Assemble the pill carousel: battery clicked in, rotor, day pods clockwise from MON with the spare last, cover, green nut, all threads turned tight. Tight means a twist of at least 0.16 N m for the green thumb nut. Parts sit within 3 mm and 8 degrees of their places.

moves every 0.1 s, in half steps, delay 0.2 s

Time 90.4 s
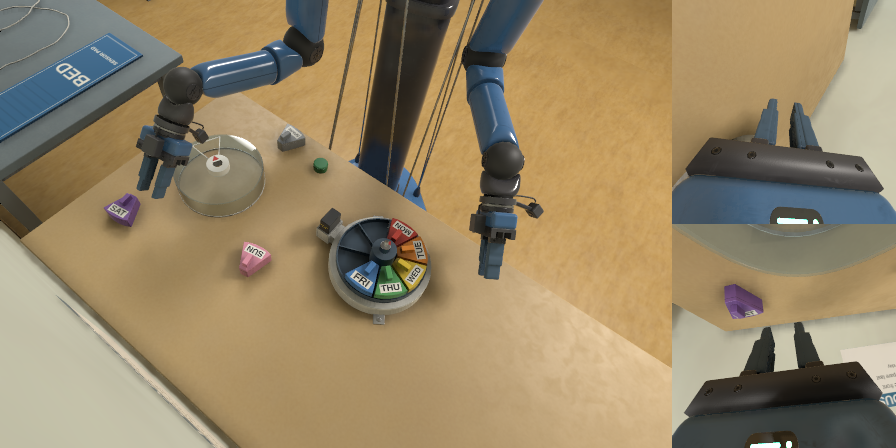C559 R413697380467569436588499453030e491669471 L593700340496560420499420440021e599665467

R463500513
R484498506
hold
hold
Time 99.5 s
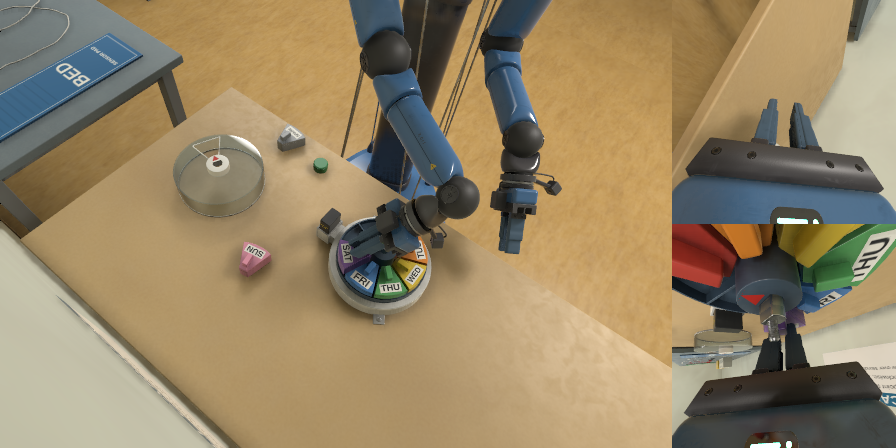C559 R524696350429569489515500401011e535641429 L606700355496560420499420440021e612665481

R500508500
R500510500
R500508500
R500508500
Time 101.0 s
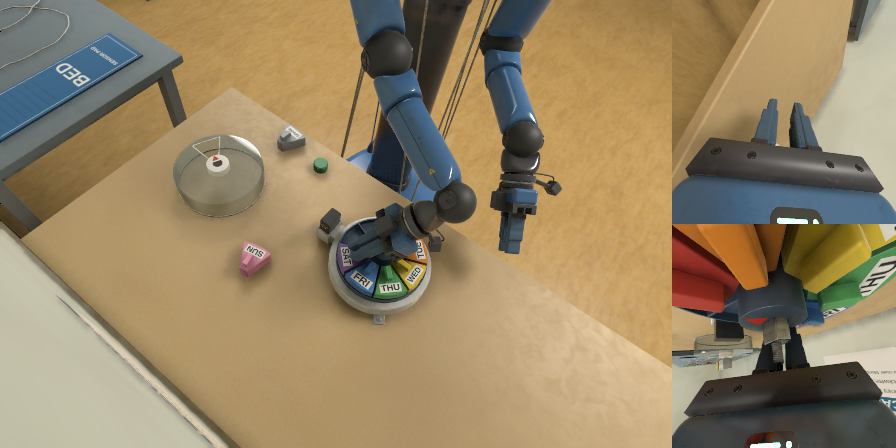C559 R524701351429569489515500401011e535640428 L606700355496560420499420440021e612665481

hold
R500502500500500500500
hold
hold
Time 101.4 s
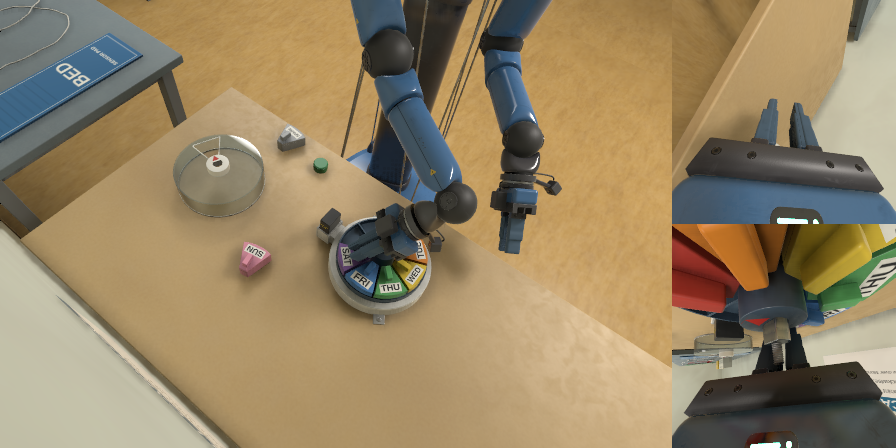C559 R524701351428569489515500401012e535640428 L606700355496560420499420440021e612665481

R500498500
R500494500
R500490500
R499484501
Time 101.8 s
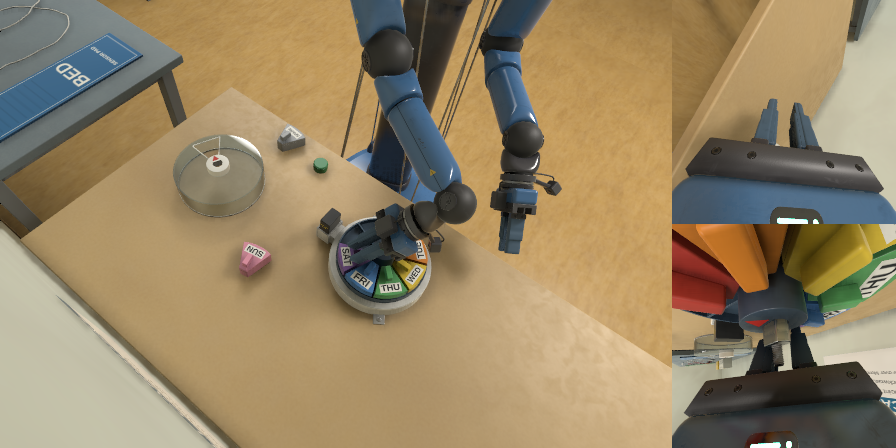C559 R524701351428569489515500401021e535640428 L606700355496560420499420440021e612665481

R493476501500498500500
R479474500499490501500
R462478500500480503500
R436490501500468506509
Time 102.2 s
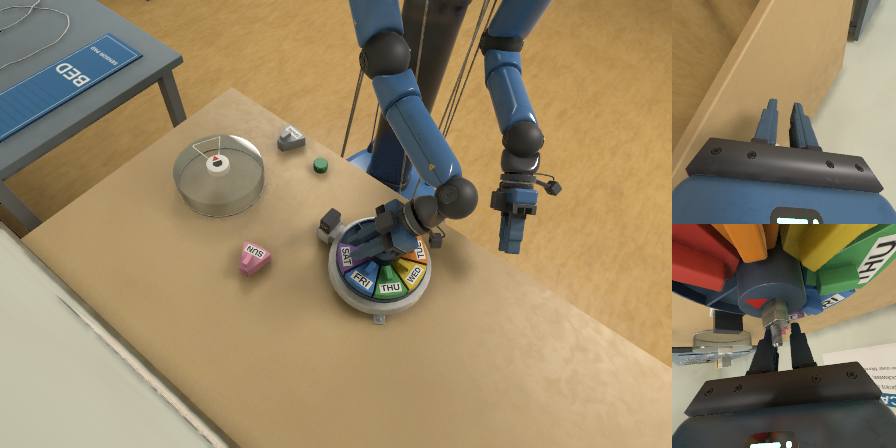C559 R523696350429569488517500401021e534642430 L606700355496560420499420440021e612665481

R414500503498456507500
R399506505497448508500
R394506502494444508500
R394506502494442508500
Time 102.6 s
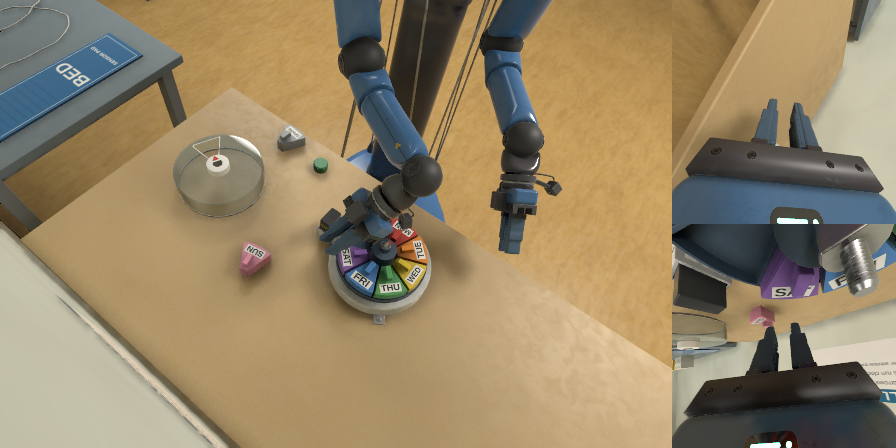C559 R507695351432566468543500410023e524655443 L606700355496560420499420440021e612665481

R395508504494442508500
R404508504493446507500
R416506506494454505500
R436502504494464505500
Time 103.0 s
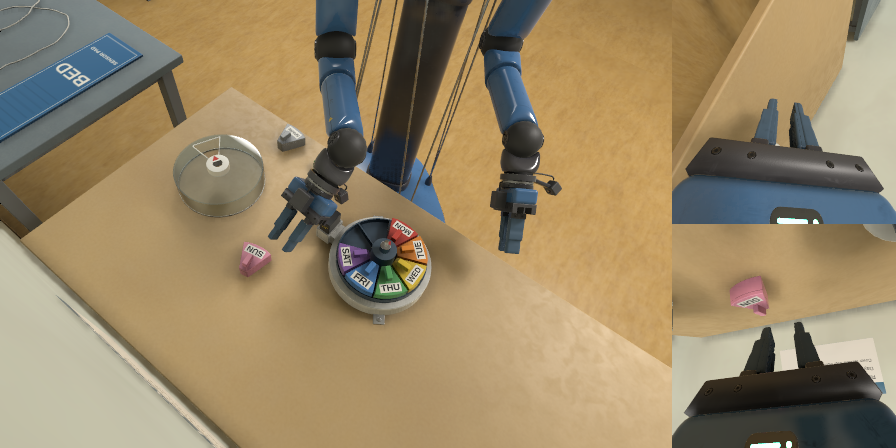C559 R483697352450561439578500437030e511666465 L606700355496560420499420440021e612665481

R459502502494476503500
R479500500499488501500
R493500501
R500500500
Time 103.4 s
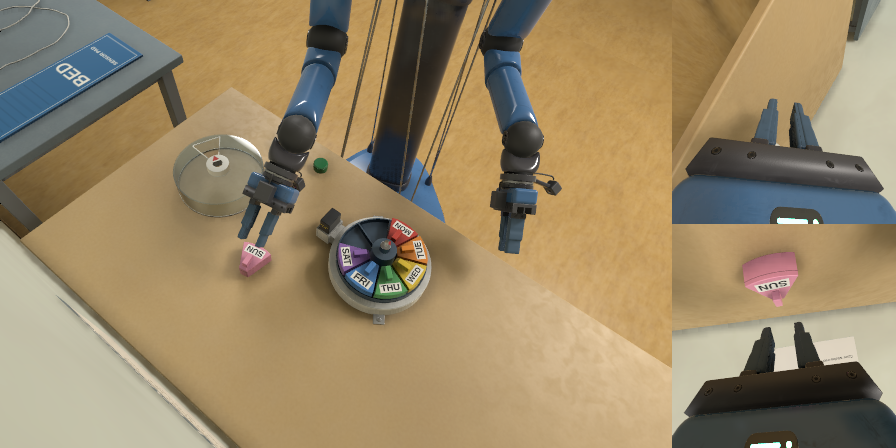C559 R471697353465557426590500457030e506668474 L606700355496560420499420440021e612665481

hold
hold
R497514494
R494530487499500499500
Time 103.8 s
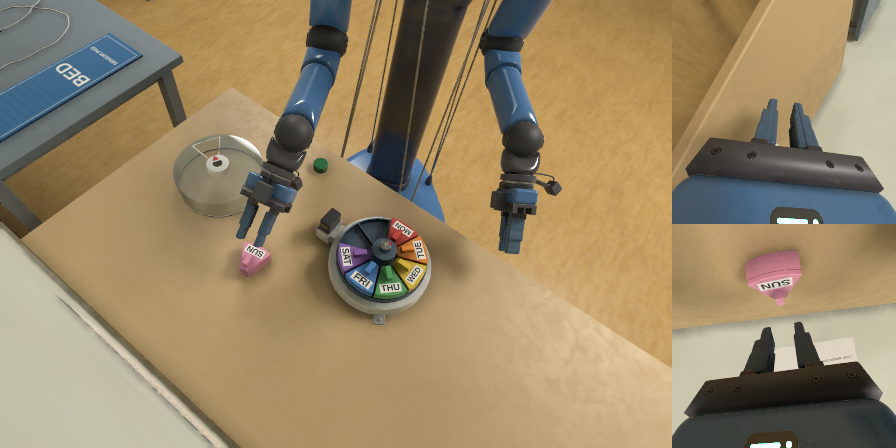C559 R471697353465558426591501458030e506668474 L606700355496560420499420440021e612665481

R491538484
R491538481
R494534484
R495528488
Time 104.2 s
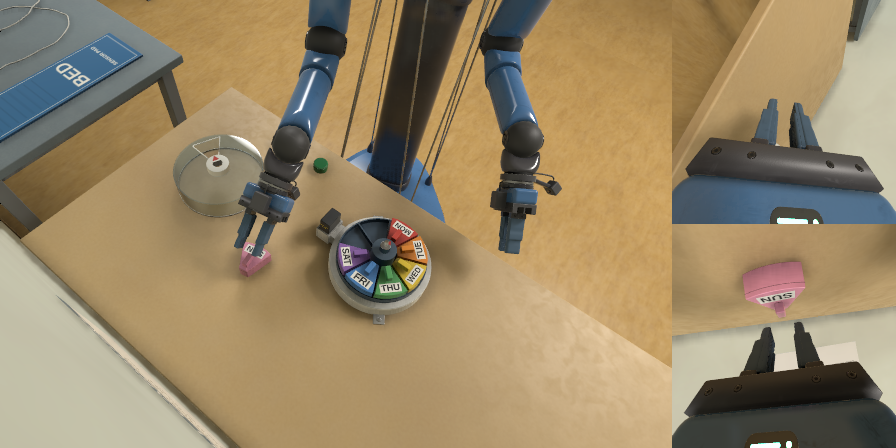C559 R469704350465557426591500458030e505667472 L606700355496560420499420440021e612665481

R496518493
R497510497
hold
hold
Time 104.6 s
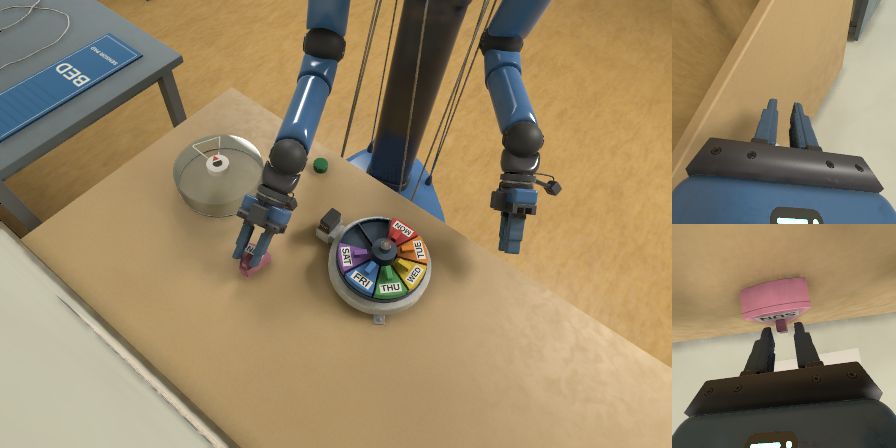C559 R468709347465557426591500458030e504667469 L606700355496560420499420440021e612665481

R501498499500500500470
R501500499
hold
hold
hold
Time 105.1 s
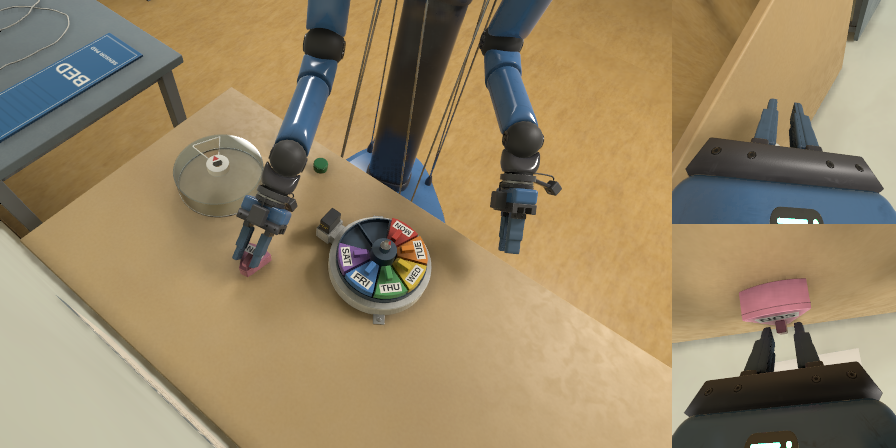C559 R468710347465557426591500458023e504667468 L606700355496560420499420440021e612665481

hold
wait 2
R500492500
R501484501500498500500
R514472503500492500500
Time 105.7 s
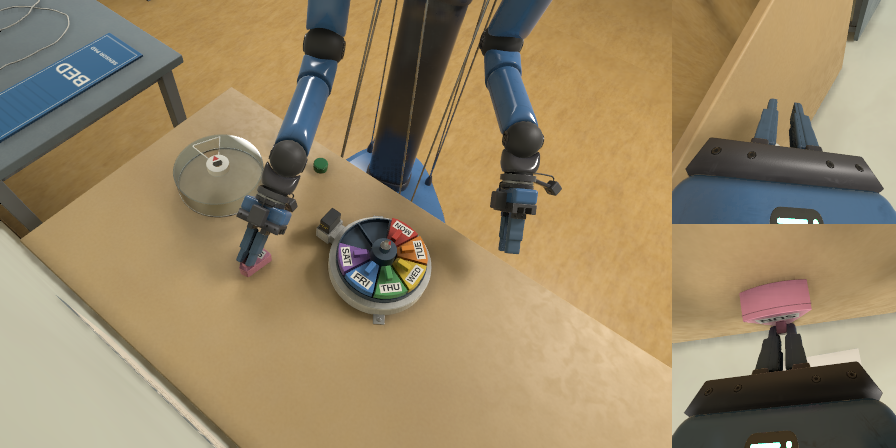C559 R468710347465557426591500458011e504667468 L606700355496560420499420440021e612665481

R530460503500482500500
R559452508500464500500
R587448512500446500500
R610444513499432499500
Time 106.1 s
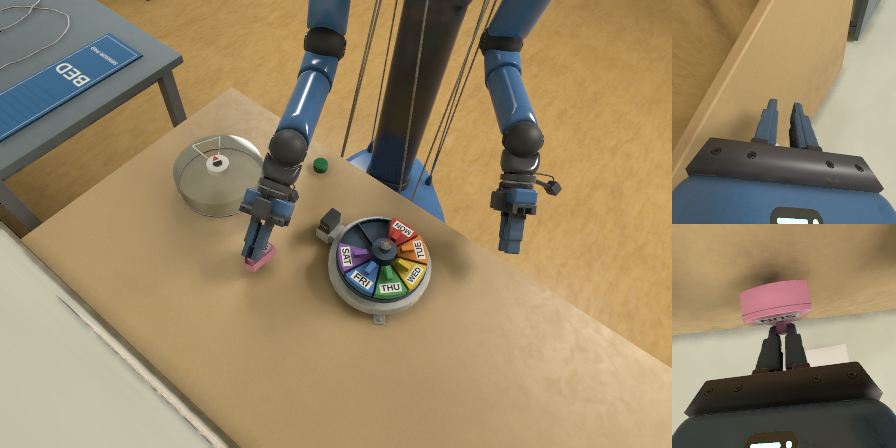C559 R473703347473558423595500467011e505667470 L606700355496560420499420440021e612665481

R624444517499424499500
R629450523499422499500
R628458524499420499500
R626470525500420500500
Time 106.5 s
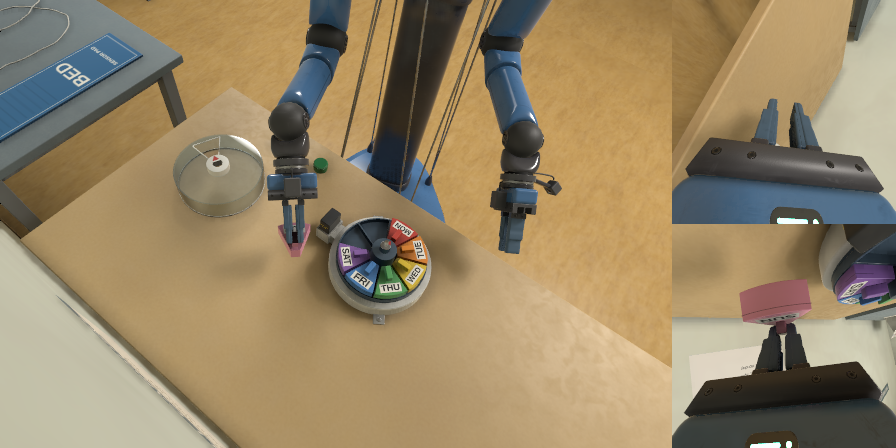C559 R498691351515557419598500518011e506668476 L606700355496560420499420440021e612665481

R620482528500424500500
R598500524499438499500
R570520517501454499500
R541538512501472499500
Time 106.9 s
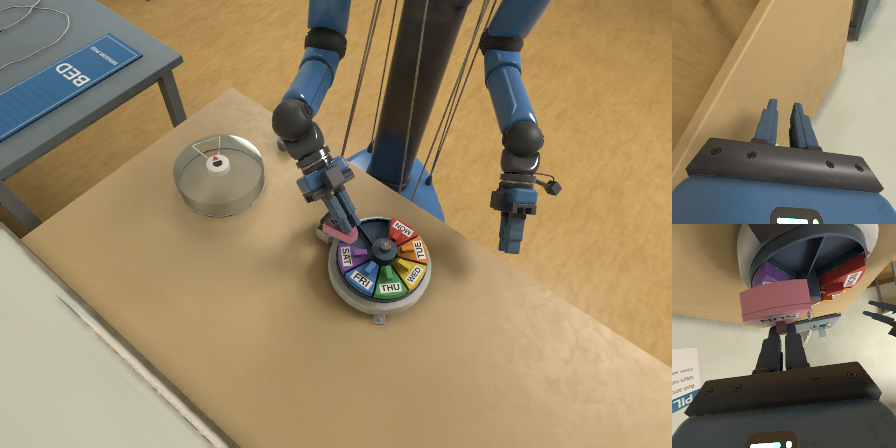C559 R524685357556557440573500569011e505667470 L606700355496560420499420440021e612665481

R515544505
R504538502500498500500
R500524500
R499510501
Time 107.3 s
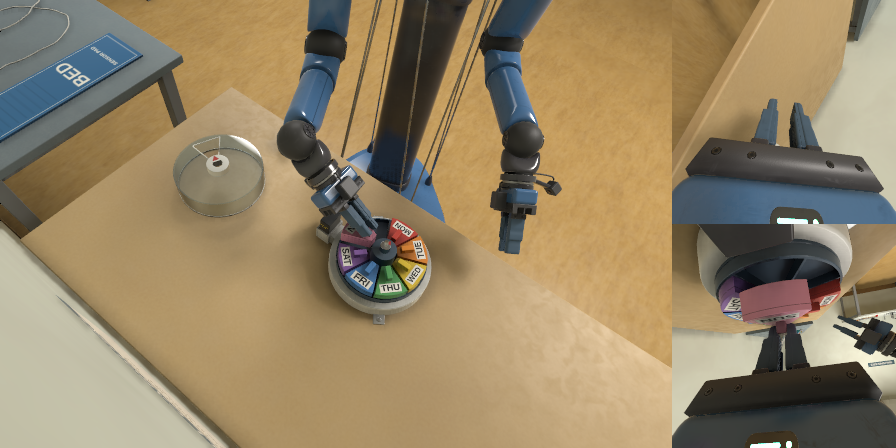C559 R532693359567556451560500580011e505666467 L606700355496560420499420440021e612665481

R499504501
hold
hold
hold
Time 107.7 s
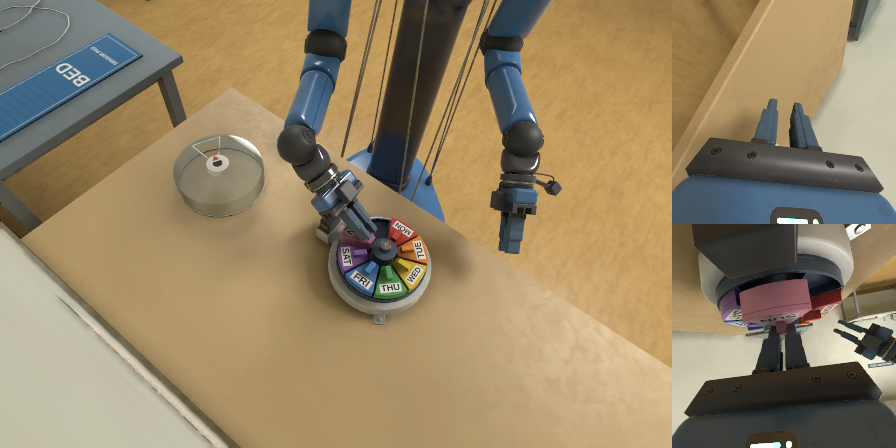C559 R532696359566557451559500580011e505666467 L606700355496560420499420440021e612665481

R501500499
R500502497
R501506499
R500508500
R500510500
R500510500
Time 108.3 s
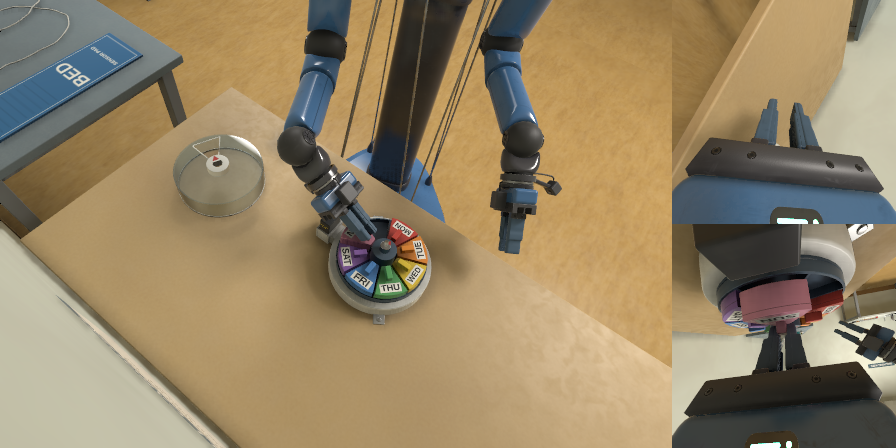C559 R532696359566557451560500580011e505666466 L606700355496560420499420440021e612665481

R500508500
R500508500
R500510500
R500510500
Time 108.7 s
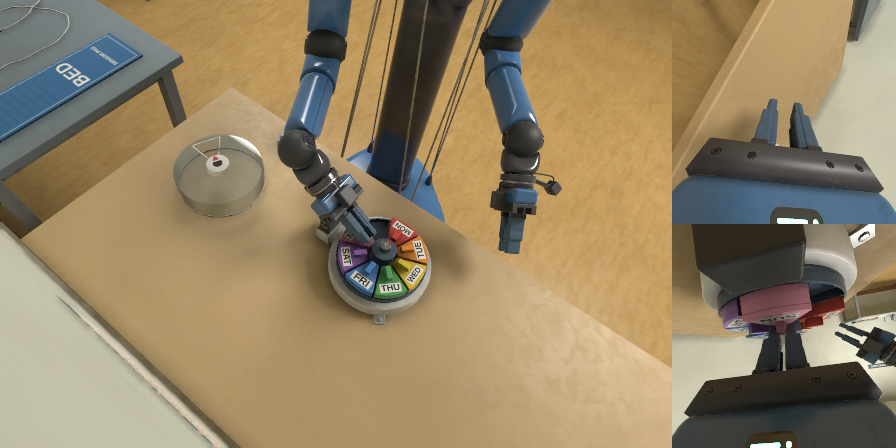C559 R532699359566557451559500580011e505666466 L606700355496560420499420440021e612665481

hold
hold
R501500501
hold
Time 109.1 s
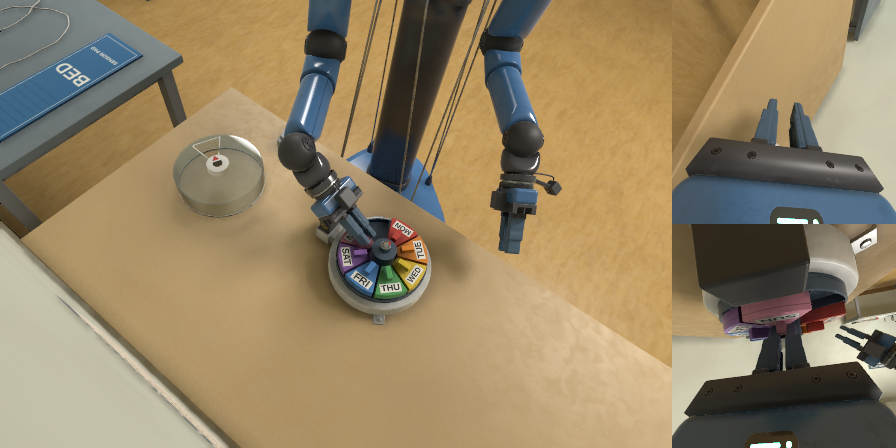C559 R532700359566557451560500580011e505666466 L606700355496560420499420440021e612665481

hold
hold
hold
R500500500500500500510
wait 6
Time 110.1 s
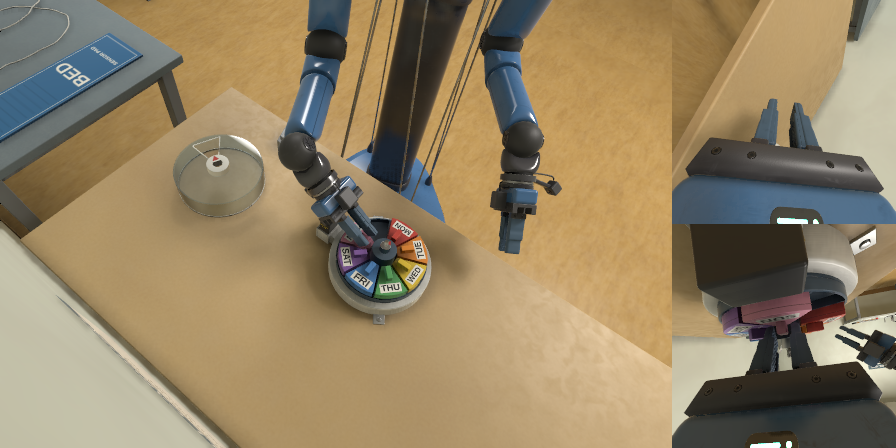C559 R532700359566557451559500580021e505666467 L606700355496560420499420440021e612665481

R501494501
R501488501
R498480504501502501500
R492472510501508501500
R480472529500520500500
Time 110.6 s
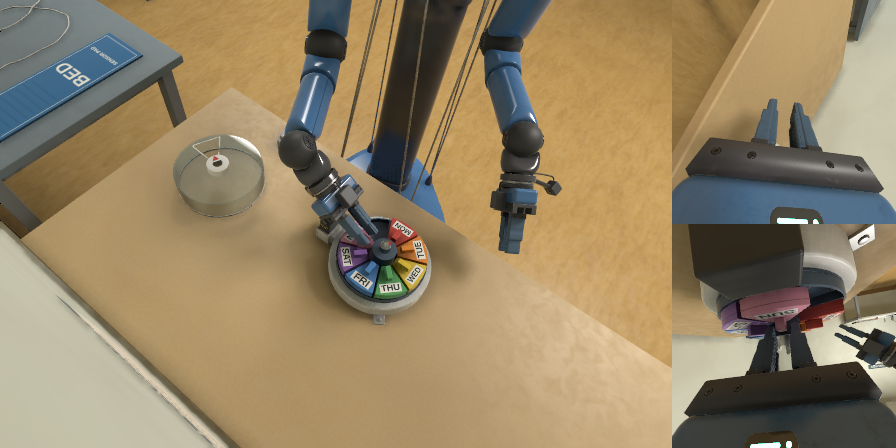C559 R532699359566557451560500580021e505666467 L606700355496560420499420440021e612665481

R468480554500534500509
R454492577501548501500
R442500594501560501500
R436504605501566501500
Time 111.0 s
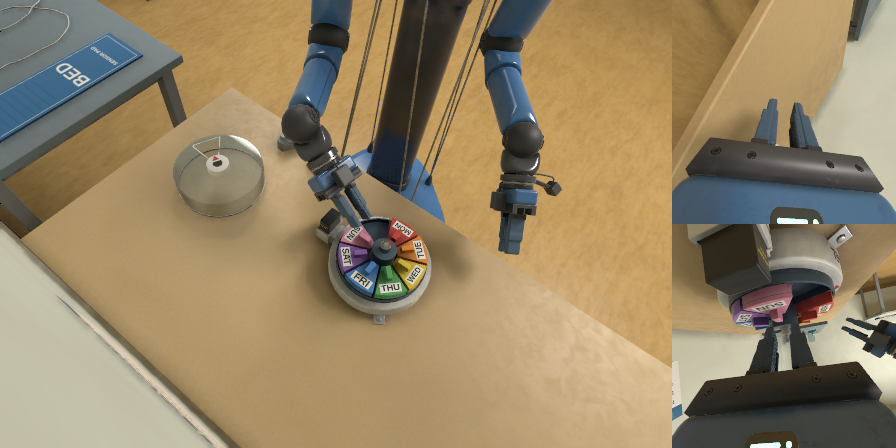C559 R527694368554558439574500567021e507668478 L606700355496561420499420439021e612665481

R433506607503566503500
R434508606504566502500
R436508605503566500500
R439506602501562501500
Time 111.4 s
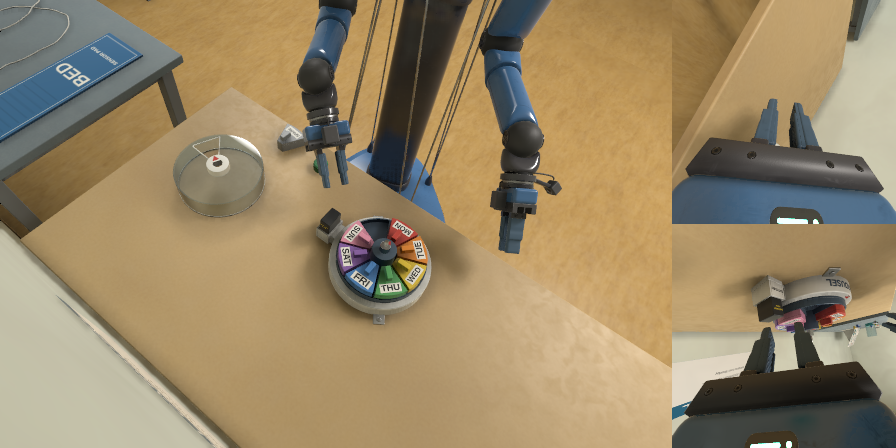C559 R512695391519560422597500523030e512666512 L606700355496560420499420440021e612665481

R443506595501556501500
R446508592503554500500
R446508592503554500500
R446506592501554499500
